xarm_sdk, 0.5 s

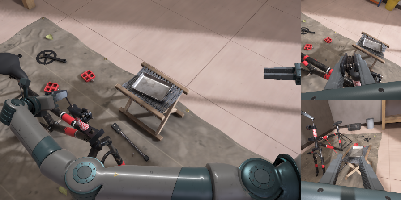R 649 -87 586, 33 91 -26, 85 -41 -33, 45. L 550 809 676, 70 -33 -63, -18 -94 29, 28. Camera -166 537 1596, 58 -7 -81, -11 -99 1
right.set_servo_cartesian([649.2, -87.4, 586.2, -127.9, -65.3, 15.1])
right.set_gripper_position(297)
left.set_servo_cartesian([549.7, 808.6, 675.5, 155.6, -46.0, 7.2])
left.set_gripper_position(188)

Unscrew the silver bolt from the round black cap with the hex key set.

right.set_servo_cartesian([649.3, -87.2, 586.3, -127.9, -65.3, 15.1])
left.set_servo_cartesian([543.9, 799.1, 676.7, 163.8, -45.6, 27.4])
left.set_gripper_position(0)
